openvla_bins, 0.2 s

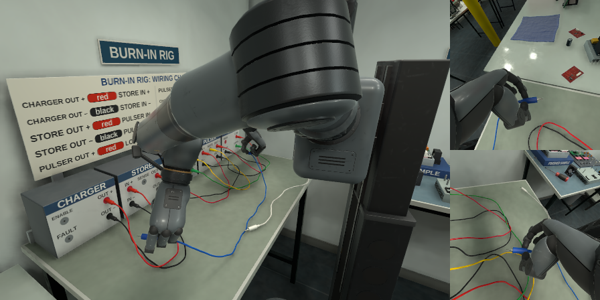R 103 20 1045, -38 79 49, 93 30 24, 0, tips 16 34 107, 25 56 109, 6 45 63, -14 43 56. L -152 194 518, -33 79 52, -15 -59 79, 0, tips 16 -35 107, 25 -56 109, 6 -45 63, -14 -43 56. Base. Camera 495, 0 -94 -33

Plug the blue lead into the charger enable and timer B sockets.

114 131 120 127 119 129 0 128 128 128 128 128 128 128 128 128 128 128 128 116 128 132 132 133 130 0 128 128 128 128 128 128 128 128 128 128 128 128 128 128 128
